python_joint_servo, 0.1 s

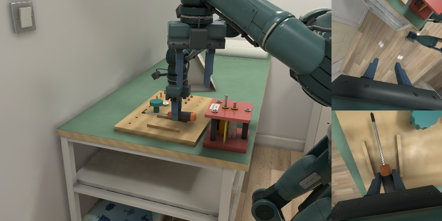R joints 95 11 -109 74 -80 74 68, 514 -29 861, -1 0 -100, -12 -99 0, 30. L joints 109 64 -80 98 -76 115 -37, 420 344 1107, 0 -1 -100, -97 -25 0, 46. Torso joints 355. Base. Camera 351 989 1310, 18 -90 -39, -98 -20 1
right.servo_j([1.652, 0.199, -1.900, 1.298, -1.397, 1.298, 1.179])
right.gripper.move(0.030)
left.servo_j([1.901, 1.110, -1.395, 1.716, -1.333, 2.001, -0.649])
left.gripper.move(0.046)
torso.move(0.355)
base.move(0.000, 0.000, 0.000)

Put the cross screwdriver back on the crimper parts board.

right.servo_j([1.622, 0.192, -1.913, 1.284, -1.416, 1.274, 1.178])
right.gripper.move(0.016)
left.servo_j([1.901, 1.110, -1.395, 1.717, -1.334, 2.000, -0.649])
